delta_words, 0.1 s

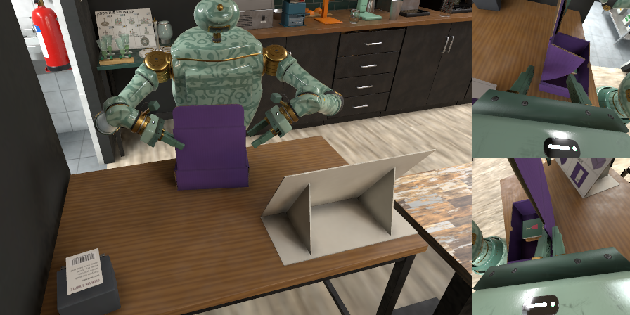R -184 558 923, 82 58 4, 7 -4 -100, 6. L 50 555 955, -81 57 -13, -15 2 99, 65. Base. Camera 739, -1 55 83, 100 1 0

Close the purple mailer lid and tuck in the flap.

R down 1 cw 1 close 1 L right 34 up 17 near 4 tipaway 1 cw 1 tipright 2 close 24 B500500500
